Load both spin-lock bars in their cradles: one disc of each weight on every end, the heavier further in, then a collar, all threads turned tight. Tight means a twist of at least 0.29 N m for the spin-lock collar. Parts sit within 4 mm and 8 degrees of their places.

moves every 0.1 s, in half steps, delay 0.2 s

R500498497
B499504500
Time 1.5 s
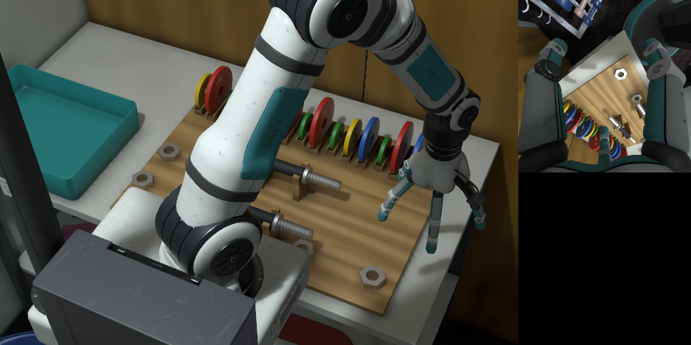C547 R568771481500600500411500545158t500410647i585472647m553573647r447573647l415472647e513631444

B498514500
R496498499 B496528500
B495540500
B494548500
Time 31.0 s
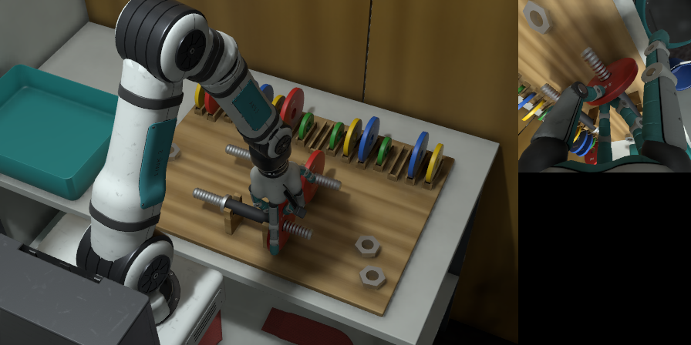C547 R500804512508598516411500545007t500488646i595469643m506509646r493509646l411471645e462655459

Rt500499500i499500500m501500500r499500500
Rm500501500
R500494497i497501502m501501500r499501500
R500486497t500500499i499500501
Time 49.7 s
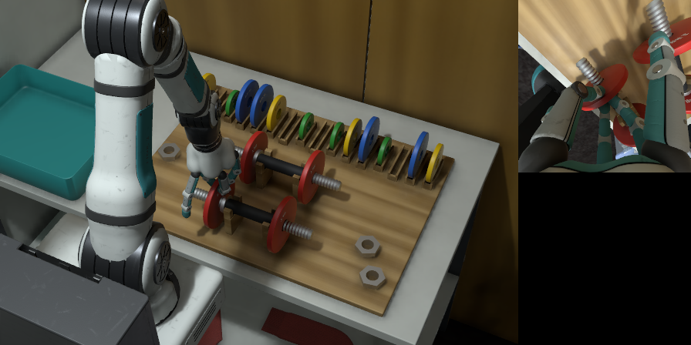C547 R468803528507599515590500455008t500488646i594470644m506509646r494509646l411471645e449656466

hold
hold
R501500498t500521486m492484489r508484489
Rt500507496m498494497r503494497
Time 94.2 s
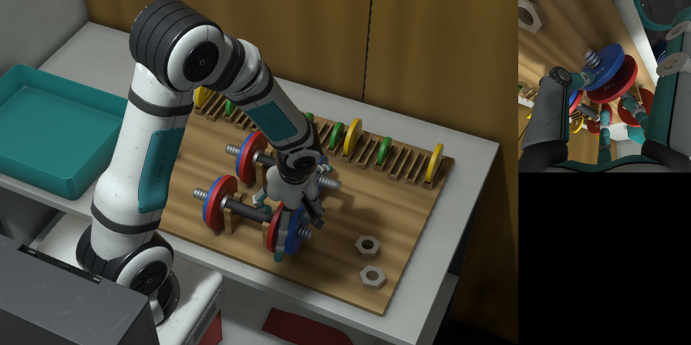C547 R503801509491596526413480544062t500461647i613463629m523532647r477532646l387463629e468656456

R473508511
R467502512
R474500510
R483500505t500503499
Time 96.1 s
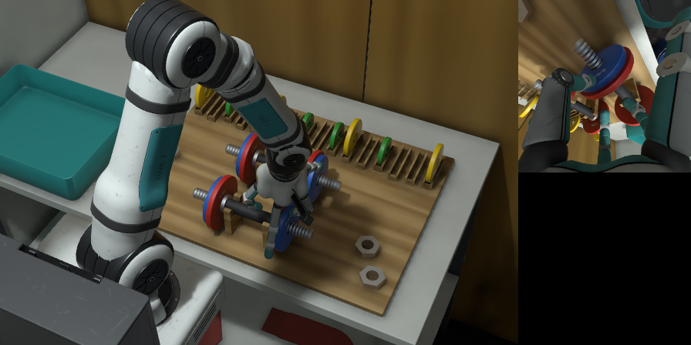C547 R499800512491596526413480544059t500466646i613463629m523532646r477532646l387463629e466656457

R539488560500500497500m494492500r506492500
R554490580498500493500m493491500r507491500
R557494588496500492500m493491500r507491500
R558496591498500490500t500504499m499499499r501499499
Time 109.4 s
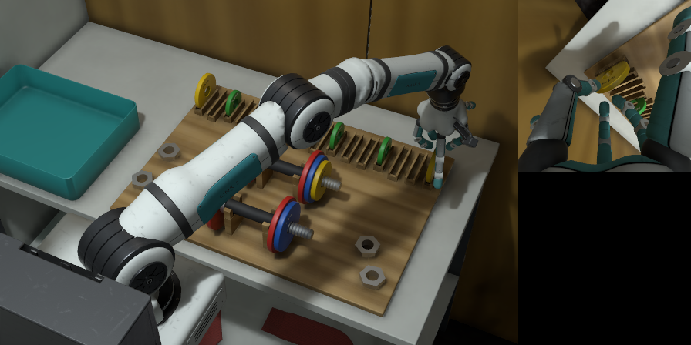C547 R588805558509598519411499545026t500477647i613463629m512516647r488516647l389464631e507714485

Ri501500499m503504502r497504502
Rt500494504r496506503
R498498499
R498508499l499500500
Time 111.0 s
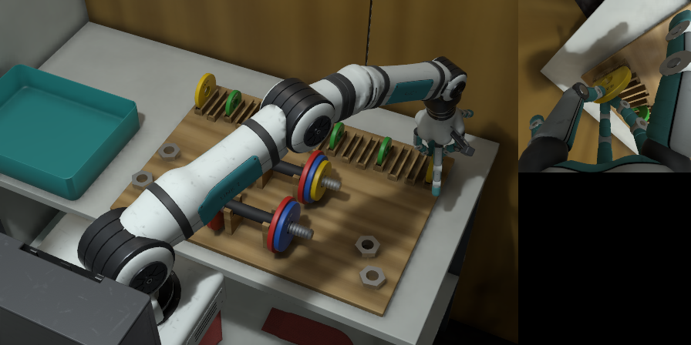C547 R588812558510598518411501546008t500489646i609464632m507511646r494511646l390464632e507717486

R498458496i494502504l506502505
R492458494i494502504m487480483l506502504
R477466481i494502504l503501502
R457478465500498500500i493502504l502501501
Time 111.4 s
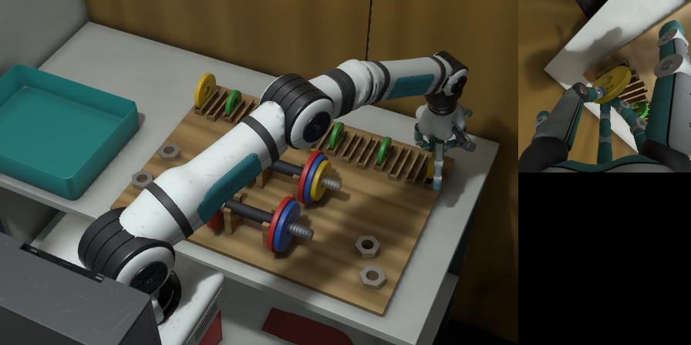C547 R588808558510598519411501546008t500489646i603466637m507510646r494510646l396466637e506713485

R436486445i493502504l503501502
R424490435499500502500i493502504r512478483l504501502
R417492430497500503500
R416494429i497501502l503501501
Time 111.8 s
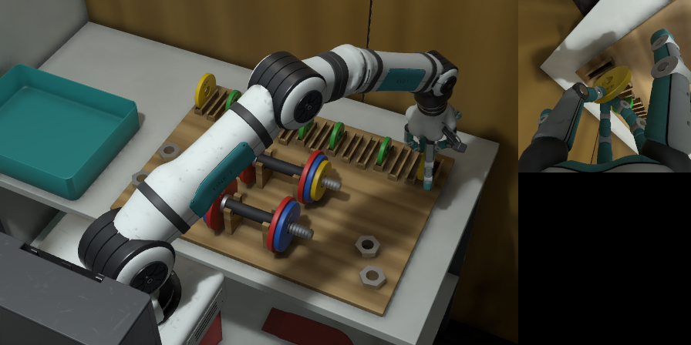C547 R580803551510598519411501545008t500489646i594469642m507510646r494510646l402468641e502697481

R416494429l504501502
R416494429497500503500
R416496429l504502502
R416496429496500502500
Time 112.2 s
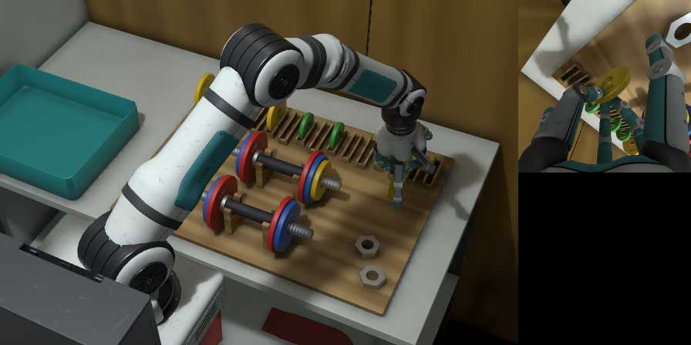C547 R561803536509598518411500545007t500489646i590471645m506510645r494510646l406469643e493679473

R416496429
R416496429
R416498429497500503500
R417500430
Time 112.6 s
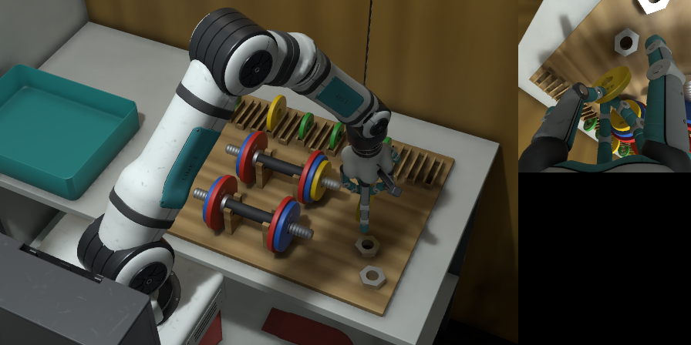C547 R543803521509598516411500545007t500489646i590471645m506510645r494510646l410471645e483667466

R427504438
R438506450499498502500
R460508467
R478508482
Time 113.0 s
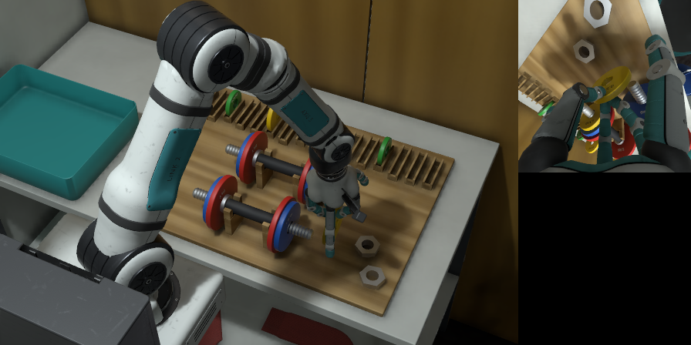C547 R527804508508598516411500545007t500489646i590471645m506510645r494510646l410471645e474660459

R491504492
R495500496
Ri500500499m488479484r511478483l501500500
hold
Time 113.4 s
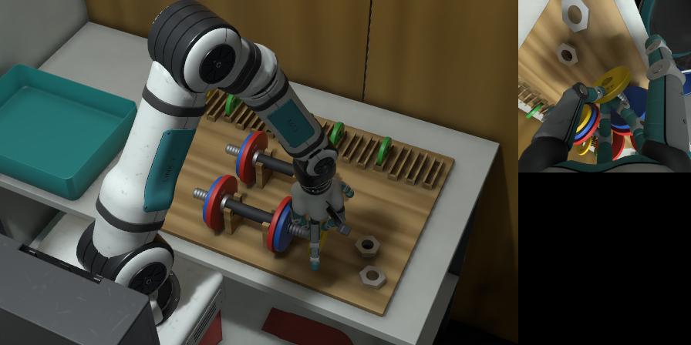C547 R519806502507599515410500544007t500489646i590471645m506510645r494510646l410471645e473659458

hold
R493498502
R488498506
R485498506
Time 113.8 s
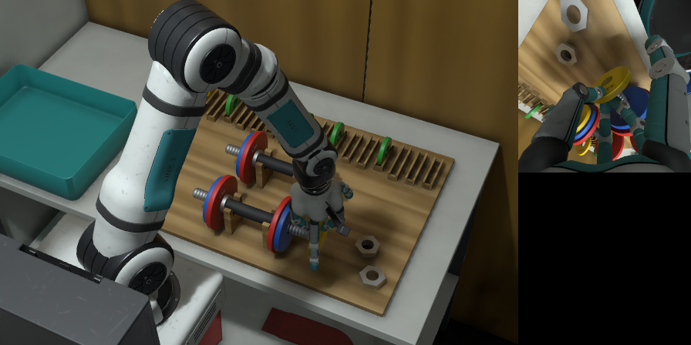C547 R519806502507599515410500544007t500489646i589471645m506510646r494510646l411471645e473659458

R485496506
R485496506500500503500
R486496504503500505500
R483496505505500509500
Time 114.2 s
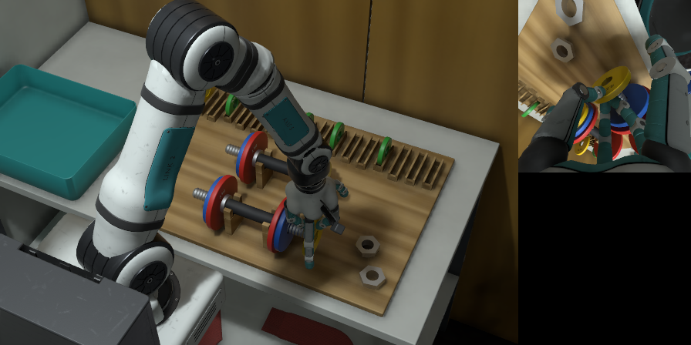C547 R516807504507599515410500544007t500489646i590471644m506510646r494510646l411471645e472658459

R482496506507500513500
R485496506507500513500
R490496502505500509500
hold
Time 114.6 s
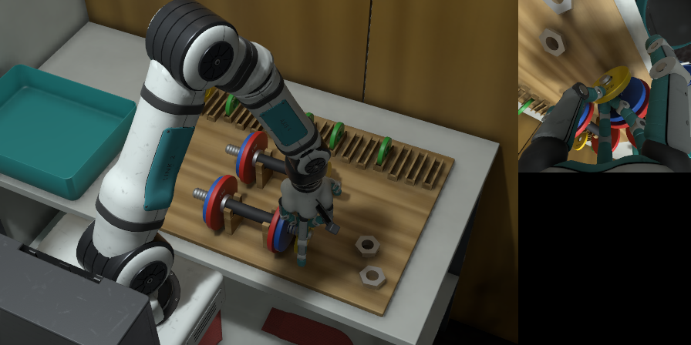C547 R513807506501598518411492544007t500489646i590471644m506510646r494510646l411471645e472659459

hold
R498500499t500520486m491484488r509483488
R498502499t500507496m497494497r503494497
Rt500499500m500501500r500501500
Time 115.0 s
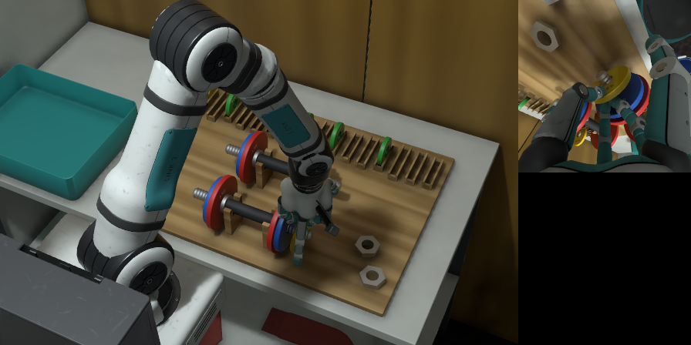C547 R512807506496598521411488544007t500489646i590471644m507510646r494510646l411471645e473659458

R497500497m500501500
R497496497m500501500r499501500
R497490497t500500499m501502499
R498486499t500498499i502500499m502503499r498502499l498499499
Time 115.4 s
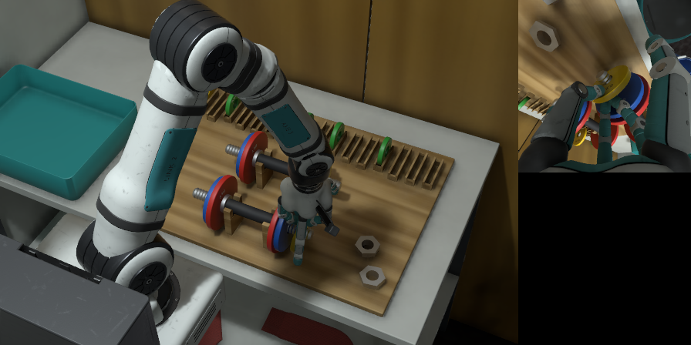C547 R511807506496598521411487544011t500486647i590471644m507510646r493511646l411471645e473659459

R498482499t500493499i509497496m505508500r495505499l491497495
R498482499t500489500i512496493m508511501r492509500l487496493
R500482497t500488501i513496492m508511501r492510501l483494489
R500484497t500489501i512496491m507509501r493510501l486495490
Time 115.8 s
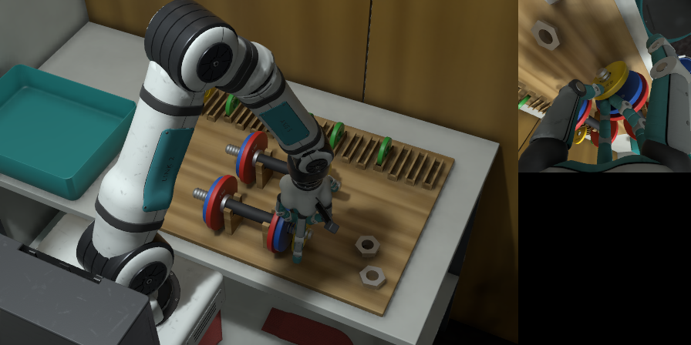C547 R511805506496598521411488544015t500485646i591471644m509512645r492513646l410471644e471658457

R500484497t500490501i511496492m507509501r493509501l491497493
R498482499t500489500i508497494m507510500r493509500l494498495
R496484499t500489500m507510500r493509500
R492486501500500503500t500489500m506509500r493509500
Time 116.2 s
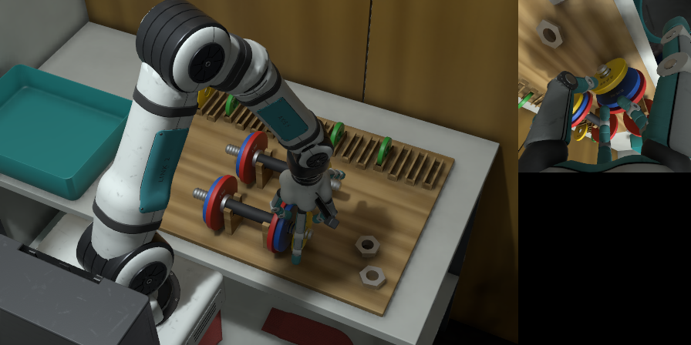C547 R511801506497598521411488544046t500469647i608465633m519525646r482525646l391464632e469656455

R490490502502502504500i501500499l499500499
R489494504503502505500
R486498504503500505500
R485500503503500505500
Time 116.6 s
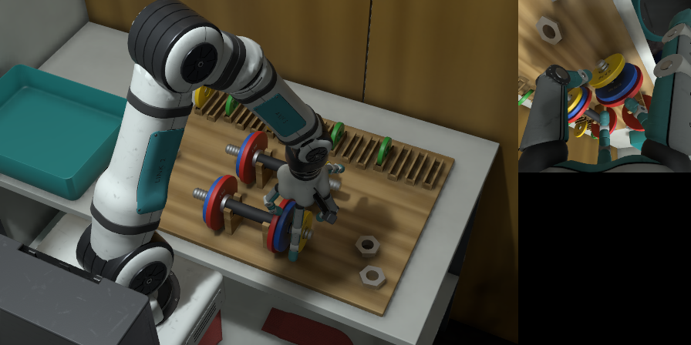C547 R510798507495598521412486544073t500456647i611464631m526536646r474535647l388463630e467655454

R485500503503500505500
R487502503502500504500
R487508503502500504500
R492526501
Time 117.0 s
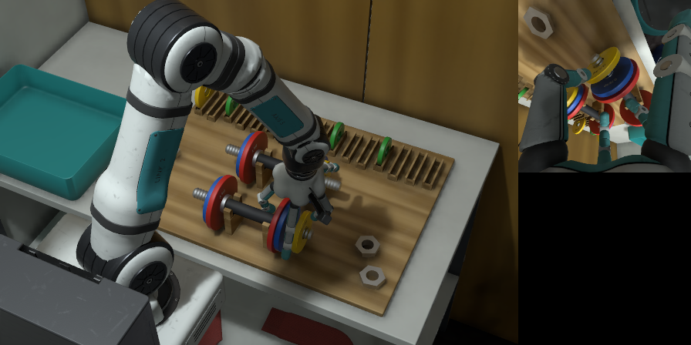C547 R506798508491597523412482544075t500454647i611464631m527537646r473537647l388463629e467655454

R494540501
R492540504
R484530507
R474514510
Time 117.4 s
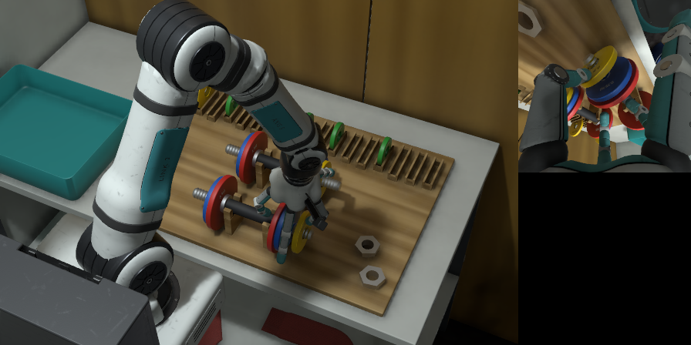C547 R504804509490597524413480544075t500454647i611464631m527537646r473537647l388463629e470657457

R467504512
R471498510
R482498506t500502499
R490498502
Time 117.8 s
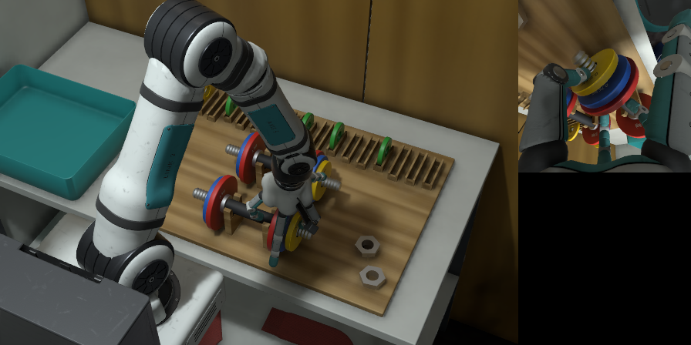C547 R500808512490597524413480544076t500453647i611464631m527537646r473537647l388463629e470659461

R494500501
Rt500506499
Rt500507499
Rt500508499
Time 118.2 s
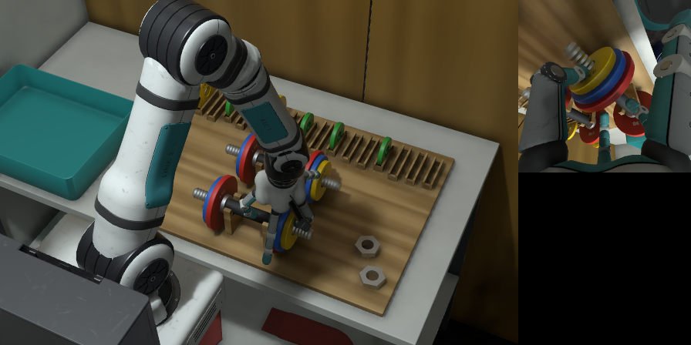C547 R497808513490597524413480544078t500450647i611464631m527537646r473537647l388463629e469659461

R497498500500500503500t500509499
Rt500510499
R496500499
R497500497t500511498
R503496497t500511498
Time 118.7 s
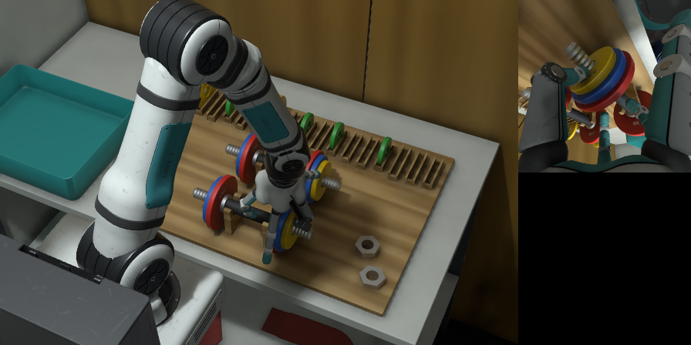C547 R498808513490597524413480545078t500450647i611464631m527537646r473537647l388463629e469659461

R507490495t500512498
R509478495
R508466496t500509498
R505454497
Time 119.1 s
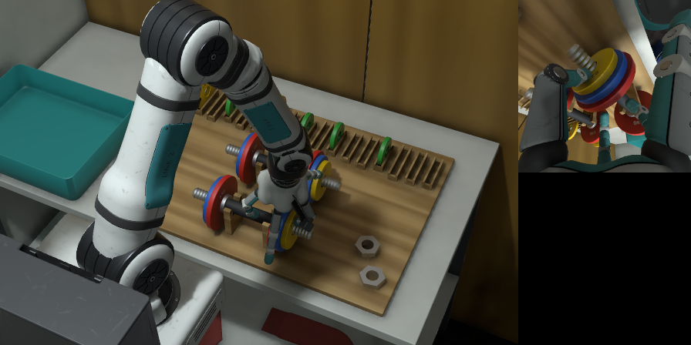C547 R498807512489597524413479544076t500454647i611464631m527537646r473537647l388463629e469659461

R501446498t500503499m499499500r501499500
R499456507500506500500t500498501m497496500r503496500
R500474518497512503500t500496501m495493500r505493500
R501486534495528509500t500496501m494491500r507491500
